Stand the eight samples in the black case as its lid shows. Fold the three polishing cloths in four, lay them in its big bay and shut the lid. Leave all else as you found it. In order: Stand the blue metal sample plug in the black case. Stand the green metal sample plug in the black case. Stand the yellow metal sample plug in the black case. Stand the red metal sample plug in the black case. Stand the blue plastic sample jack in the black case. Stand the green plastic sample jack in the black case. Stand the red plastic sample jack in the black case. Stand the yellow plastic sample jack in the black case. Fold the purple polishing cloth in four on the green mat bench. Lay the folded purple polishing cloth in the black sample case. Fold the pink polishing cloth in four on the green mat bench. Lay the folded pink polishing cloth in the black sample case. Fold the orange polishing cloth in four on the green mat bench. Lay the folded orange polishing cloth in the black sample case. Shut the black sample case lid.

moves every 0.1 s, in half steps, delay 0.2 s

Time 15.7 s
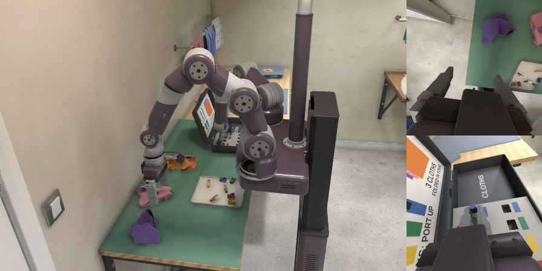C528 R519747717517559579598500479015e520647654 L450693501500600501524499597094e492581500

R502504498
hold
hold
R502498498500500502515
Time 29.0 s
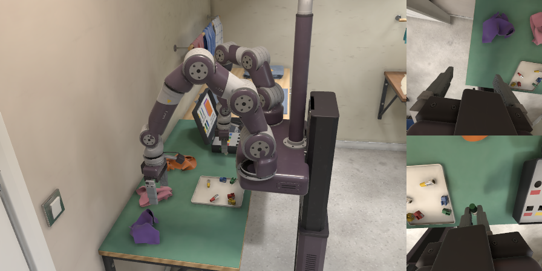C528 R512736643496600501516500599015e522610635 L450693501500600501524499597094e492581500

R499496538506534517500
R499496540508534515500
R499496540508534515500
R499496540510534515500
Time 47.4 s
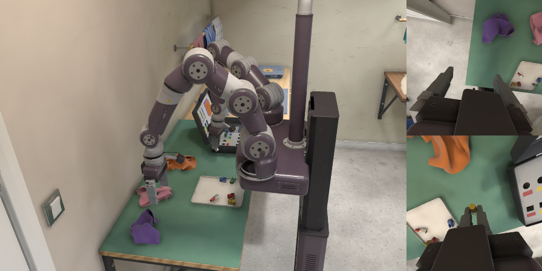C528 R502735651486599506548502588015e513609646 L450693501500600501524499597094e492581500

R508496531514532514500
R508496533514532512500
R508498533514534512500
R508496533516534512500
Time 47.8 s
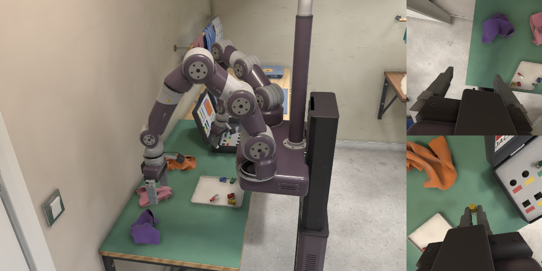C528 R503735658479596518567501574015e517611648 L450693501500600501524499597094e492581500

R510496533515532510500
R512498533517532510500
R512498533517534508500
R512498533517534508500
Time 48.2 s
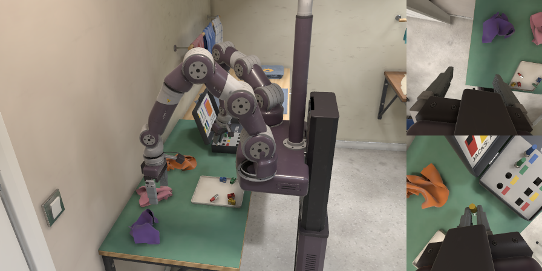C528 R504734666477592533583501556015e517613649 L450693501500600501524499597094e492581500

R510496533519534506500
R510496533519532506500
R512498531519532504500
R514498531519534504500
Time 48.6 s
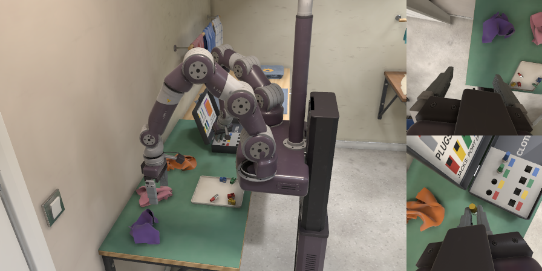C528 R506734673482585549594500534015e514617648 L450693501500600501524499597094e492581500

R514498531518534502500
R514498531518534502500
R514498531520534500500
R514498533520534498500
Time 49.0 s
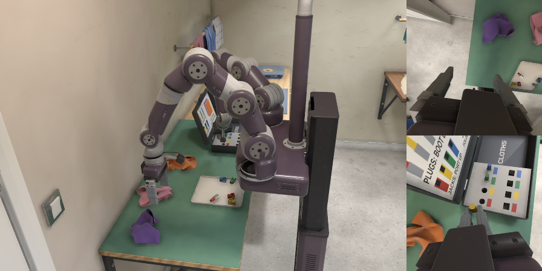C528 R509734681495577564600501507015e510621647 L450693501500600501524499597094e492581500

R514504535518532498500
R516514536516528498500
R515532543512520499500
R513546545508512499500
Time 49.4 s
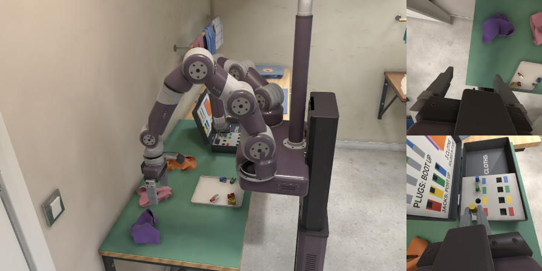C528 R512735687510569572599500487015e506628646 L450693501500600501524499597094e492581500

R512544537
R507534525
R503518512500500500500
hold
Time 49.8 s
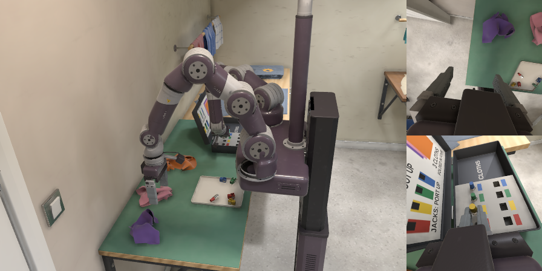C528 R515744696516565574598500479015e508638651 L450693501500600501524499597094e492581500

hold
hold
hold
R500498498
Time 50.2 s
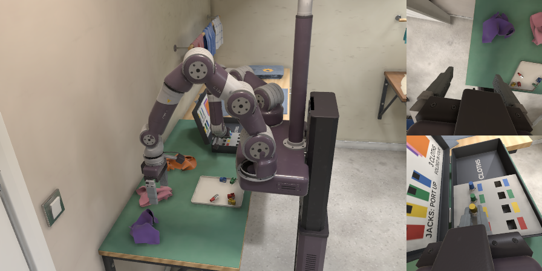C528 R515745697516565574598500479015e508639651 L450693501500600501524499597094e492581500

hold
R502496496
hold
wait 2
R502502498500500502500
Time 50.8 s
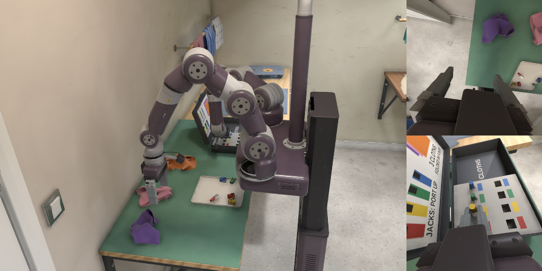C528 R515745697516565574598500479015e508639651 L450693501500600501524499597094e492581500

R502506498500500504500
R504506498
hold
R502504498
R502506498
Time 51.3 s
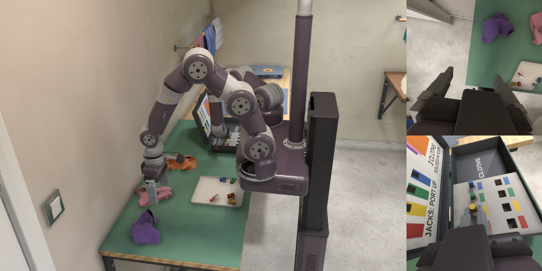C528 R515747697515566574598501479015e508640651 L450693501500600501524499597094e492581500

R502508498
R502508500
hold
hold
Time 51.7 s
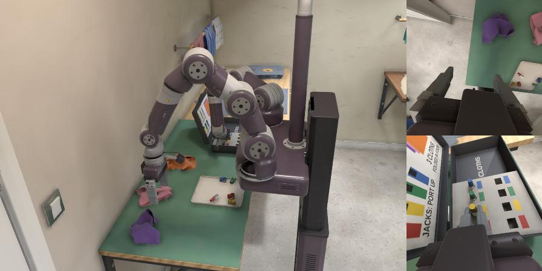C528 R515748697515566574598501479015e508642651 L450693501500600501524499597094e492581500

hold
R500498498500500500514
hold
hold
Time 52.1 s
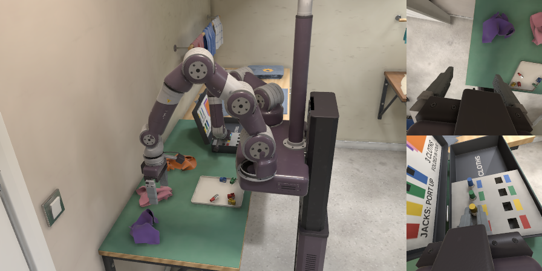C528 R515749697515566574598501479029e508642651 L450693501500600501524499597094e492581500

R502498498
hold
hold
hold
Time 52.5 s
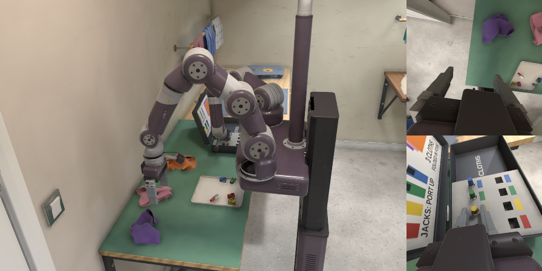C528 R515749697515566574598501479029e508642651 L450693501500600501524499597094e492581500

Re507502491 Le496500500
Re512502484 Le494500501
Re516502482 Le494500501
Re516502480 Le496500500
Re516502480
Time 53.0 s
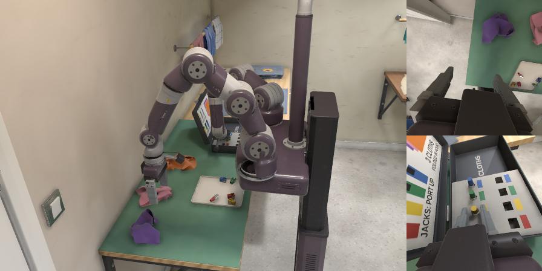C528 R515749697515566574598501479029e510643649 L450693501500600501524499597094e491580500

Re519504478 Le502504500
Re521504475 Le500502500
Re521504473 Le496500500
R501484490
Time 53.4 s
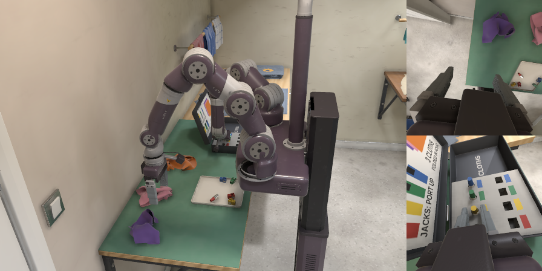C528 R515749697515566574598501479029e514643644 L450693501500600501524499597094e492580500

R497462478
R494442462498496500500
R489434445492488501500
R487446437486480502500
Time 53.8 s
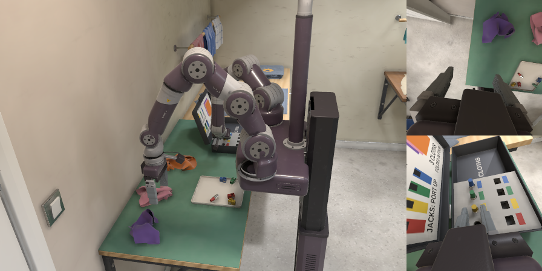C528 R514742693514566574598502480029e515637639 L450693501500600501524499597094e491580500

R487468441482474502500e517442474
R485486445478470501500e522458479
R487496445478470501500e511478491 Le504504500
R487498445478470501500e519470488 Le506508499
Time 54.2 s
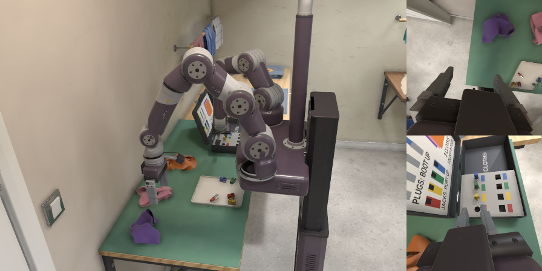C528 R511734680501574567600501497029e518624633 L450693501500600501524499597094e491580500

R487498445478468499500
R488494447477468497500
R491498445477468497500
R492498447479468494500
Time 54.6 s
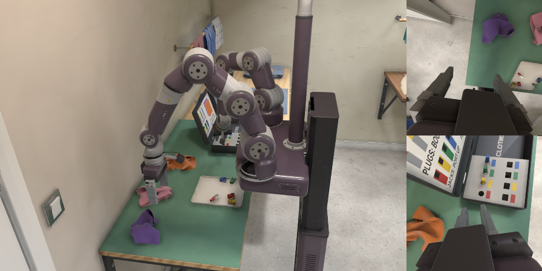C528 R508734669489584554598501519029e521618631 L450693501500600501524499597094e492581500

R492498447479468494500
R491498445479468492500
R493498444479468492500
R493498444481468490500
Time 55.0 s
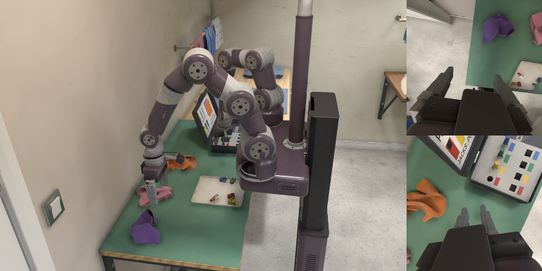C528 R506734658483591538591500541029e523613629 L450693501500600501524499597094e492581500

R494498446483468490500
R494498446483468490500
R494498446483468490500
R496498446484468488500
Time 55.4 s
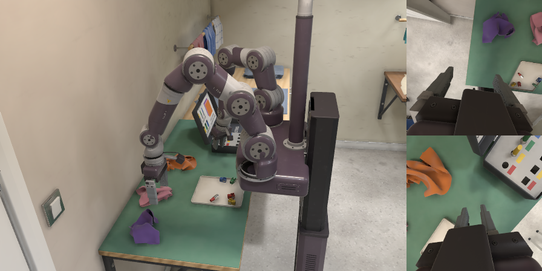C528 R504734647483596523580500560029e522610626 L450693501500600501524499597094e492581500

R496498446484466486500
R496498446486466486500
R496498446486468486500
R496500448488468485500
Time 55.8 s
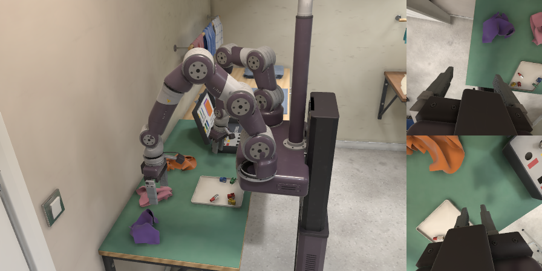C528 R503734636488599509564500577029e520609623 L450693501500600501524499597094e492581500

R498502448488466483500
R500502448490466483500
R500502450492468483500
R500502450492468485500
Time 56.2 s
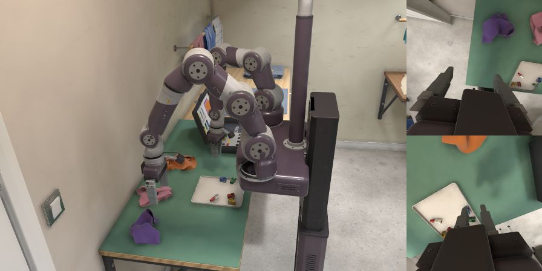C528 R502734625499600500543500590029e510608621 L450693501500600501524499597094e492581500

R500502450492468485500
R502504451494468483500
R503504453496468482500e451510461 Le496500500
R501502454496468482500e457510457
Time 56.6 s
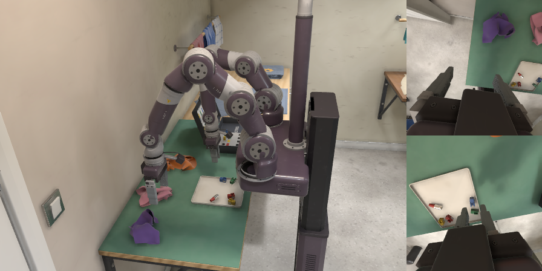C528 R501734615512599497522500598029e500608615 L450693501500600501524499597094e492581500

R501502454498468482500
R499504456500468482500
R501504456500468482500
R499502456500468482500
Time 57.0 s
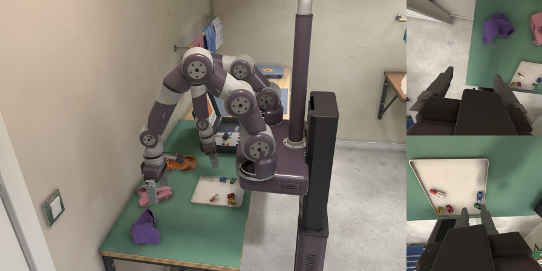C528 R501735606526597501498499600029e492611604 L450693501500600501524499597094e491580500

R499502456502468482500
R499504458504468481500
R497504458504468481500
R497504458504468483500
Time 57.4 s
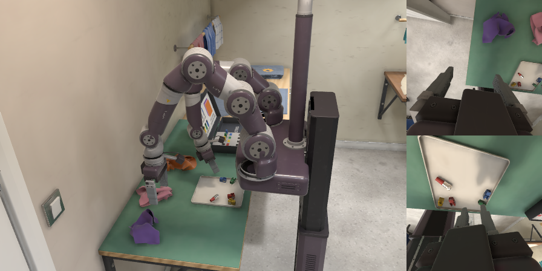C528 R500736596537592510475499597029e488614590 L450693501500600501524499597094e491580500

R495504458506468483500
R495504460508470483500
R495504460508470483500
R495506460508468485500
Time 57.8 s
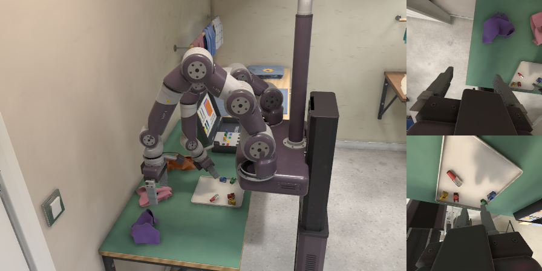C528 R499737587545586524453499588029e487620576 L450693501500600501524499597094e491580500

R495510460510468485500
R496526466509474487500
R497550474507480491500
R498558486504488496500
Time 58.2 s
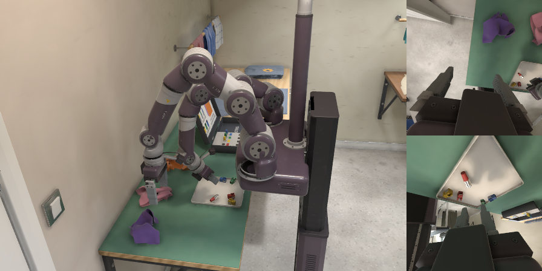C528 R498740579547578541435500576029e488628563 L450693501500600501524499597094e491580500

R502554496
R502534502
R502514504500500502500
R502502502
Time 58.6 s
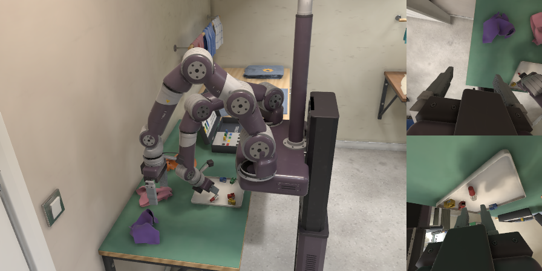C528 R497750577547576545431500572029e488640559 L450693501500600501524499597094e491580500

hold
hold
hold
hold
R503500506
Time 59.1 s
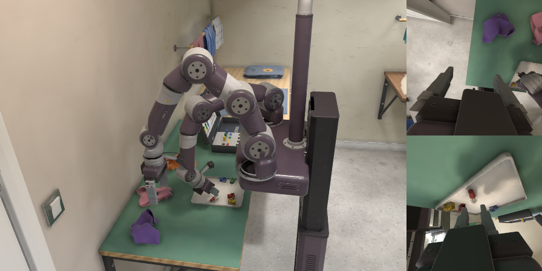C528 R497750577547576545431500572029e488641559 L450693501500600501524499597094e491580500

hold
hold
hold
R502508502
R502520502
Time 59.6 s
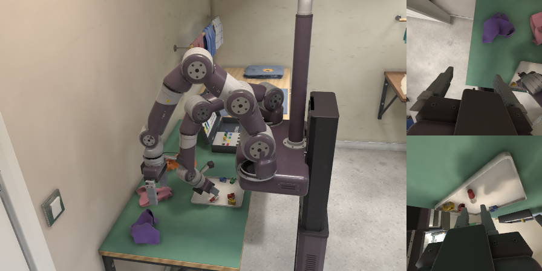C528 R497751577547576545431500572029e487641559 L450693501500600501524499597094e491580500

R502530500
R502534500
R502530500
R502522500
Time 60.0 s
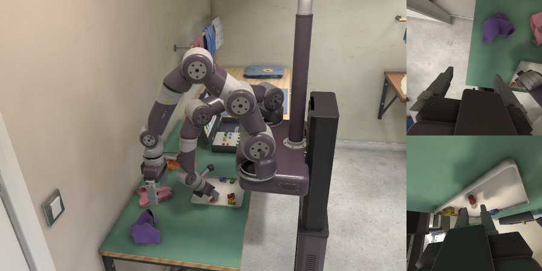C528 R497756577547576545431500572029e487646559 L450693501500600501524499597094e491580500

R502512502
hold
hold
hold
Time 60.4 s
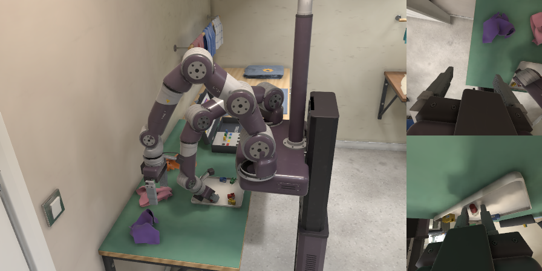C528 R497760577547576545431500572029e487650559 L450693501500600501524499597094e491580500

R502498500500500500492
hold
R502498502498500500492
hold
R502498502500500500493
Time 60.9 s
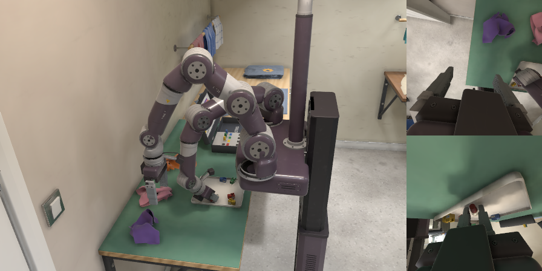C528 R497759577547576545431500572016e487649559 L450693501500600501524499597094e491580500

hold
hold
hold
hold
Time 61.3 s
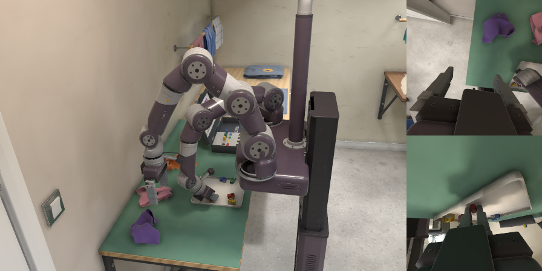C528 R497759577547576545431500572015e487649559 L450693501500600501524499597094e491580500

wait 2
R502474502
R502446502
R501422508496506504500
R502416518495514507500
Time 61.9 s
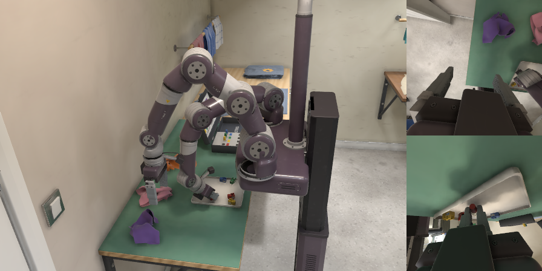C528 R497754577546577545431500572015e487644559 L450693501500600501524499597094e491580500

R503436528493524509500
R504462534491530511500
R502480538489532513500
R500488538490530515500
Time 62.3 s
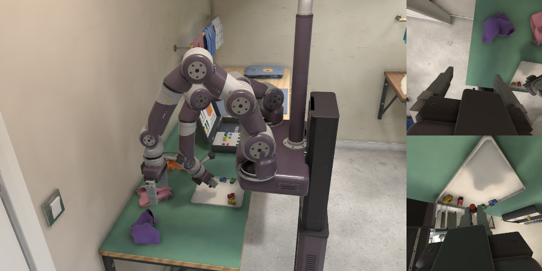C528 R497742582547582533442500582015e487628568 L450693501500600501524499597094e491580500

R502492538492530517500
R500492538492530519500
R500492538494532519500
R501492540494532517500
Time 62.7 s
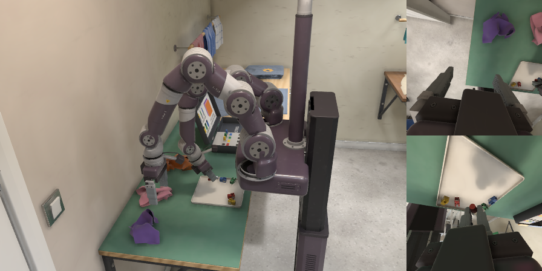C528 R497740590542589517462500592015e486621582 L450693501500600501524499597094e491580500

R501492540496532517500
R501492540496530519500
R500492538498530518500e524480553 Le498500498
R500492538500532518500
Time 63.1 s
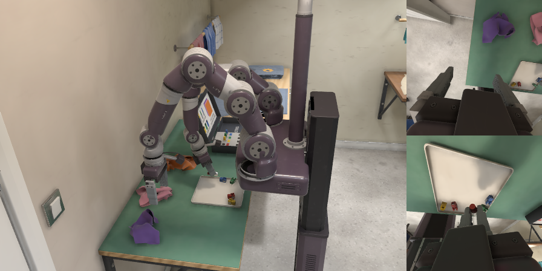C528 R497739598532594505484500599015e488616595 L450693501500600501524499597094e491580500

R501492540500532518500
R501492540500532520500
R501492540502530520500
R501492540504530518500
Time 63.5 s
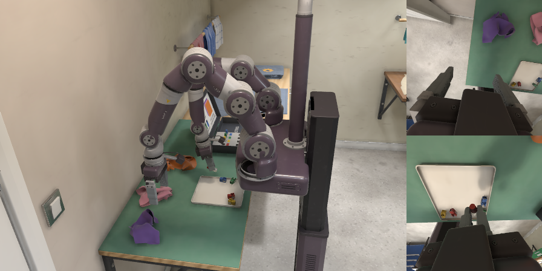C528 R496737607519598498508501600015e494612606 L450693501500600501524499597094e491580500

R501494542504532518500
R501494542506532517500
R501494542506532517500e541494525 Le498500500
R501494540508532517500
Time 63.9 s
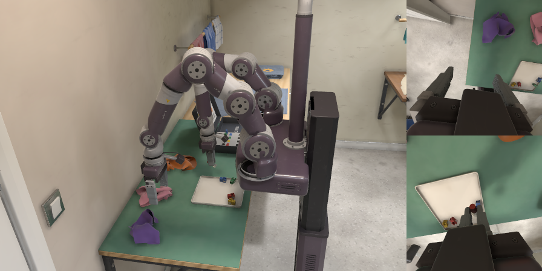C528 R496736617504600498533500595015e498610615 L450693501500600501524499597094e491580500

R503494542508530517500
R503492544510530517500
R505494544512532515500
R505496546512532515500
